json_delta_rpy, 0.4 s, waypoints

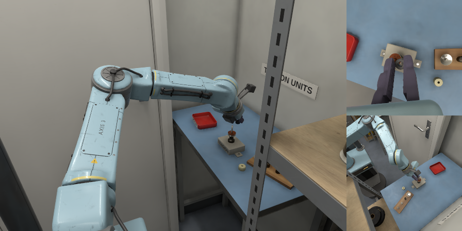R 601 416 142, 56 28 -78, 44 -90 -1, 15. Camera 126 -249 609, 28 83 -49, 94 -35 -5

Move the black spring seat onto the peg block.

{"arm": {"position": {"x": 24.5, "y": -137.7, "z": -49.6}, "rotation": {"roll": -0.4, "pitch": 0.0, "yaw": -20.8}, "grip": 0.00}}
